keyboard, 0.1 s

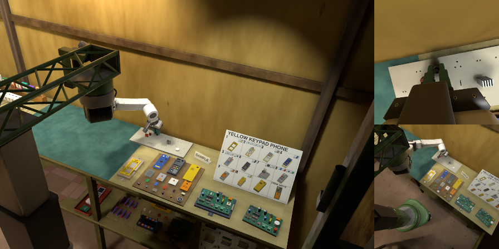R -123 1196 1624, 15 93 34, 91 0 -41, 15. Base. Camera 2084, 4 57 82, 100 -7 0

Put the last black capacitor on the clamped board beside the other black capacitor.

> r3 x4
